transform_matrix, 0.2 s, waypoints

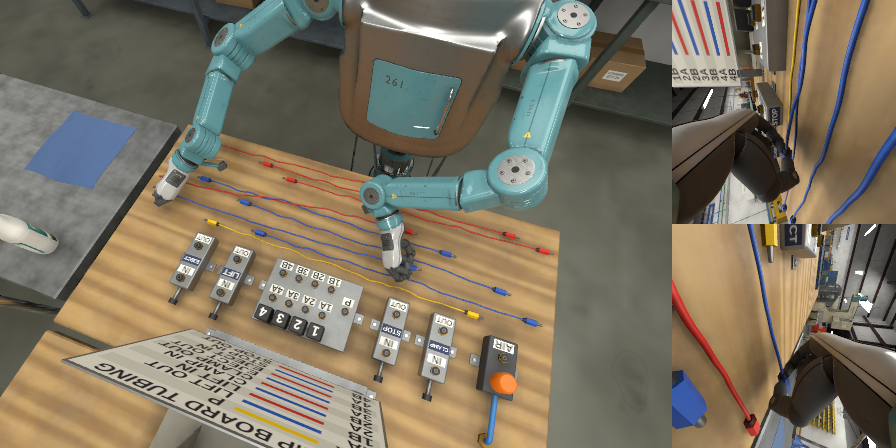R 476 -587 25, 1 -74 -67, 100 2 0, 3, tips 18 33 107, 18 58 108, 6 45 62. L 462 134 25, -2 74 -67, -100 -2 0, 2, tips 18 -34 107, 19 -58 108, 6 -44 62. Base. Camera 746 30 806, -39 -14 -91, -33 94 0
right matrix: -0.015 1.000 0.013 0.476 0.671 0.020 -0.742 -0.587 -0.742 -0.002 -0.671 0.025; gripper: 0.003; thumb: 0.018 0.033 0.107; index: 0.018 0.058 0.108; middle: 0.006 0.045 0.062
left matrix: 0.012 -1.000 -0.019 0.462 -0.669 -0.022 0.743 0.134 -0.743 0.003 -0.669 0.025; gripper: 0.002; thumb: 0.018 -0.034 0.107; index: 0.019 -0.058 0.108; middle: 0.006 -0.044 0.062
base: 0.000 0.000 0.000

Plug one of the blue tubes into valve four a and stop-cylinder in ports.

right matrix: -0.015 1.000 0.013 0.476 0.671 0.020 -0.741 -0.587 -0.742 -0.002 -0.671 0.024; gripper: 0.000; thumb: 0.018 0.045 0.101; index: 0.020 0.048 0.103
left matrix: 0.012 -1.000 -0.019 0.462 -0.670 -0.022 0.742 0.134 -0.743 0.004 -0.670 0.011; gripper: 0.000; thumb: 0.019 -0.045 0.101; index: 0.021 -0.048 0.102; middle: 0.006 -0.045 0.062
